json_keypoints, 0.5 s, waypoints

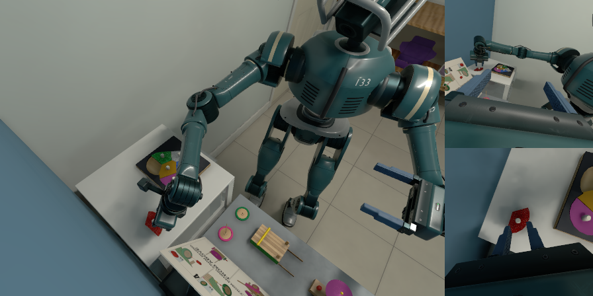R 641 -340 940, 13 -44 -89, -96 -30 1, 32. L 436 135 1155, -15 -99 -7, -99 15 4, 110. Base. Camera 814 -81 1619, -56 -23 -79, -42 91 3
{"right": {"points": [625.8, -287.7, 1047.1, 665.5, -332.3, 939.9, 616.2, -347.5, 940.4]}, "left": {"points": [454.1, 253.4, 1163.3, 371.5, 145.0, 1157.2, 499.9, 125.3, 1152.6]}, "base": [0.0, 0.0, 0.000]}

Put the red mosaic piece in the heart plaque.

{"right": {"points": [633.7, -311.4, 1010.7, 674.3, -355.9, 903.7, 625.0, -371.3, 903.9]}, "left": {"points": [454.0, 253.0, 1163.4, 371.3, 144.6, 1157.4, 499.7, 124.9, 1152.8]}, "base": [-0.1, -0.1, 0.000]}
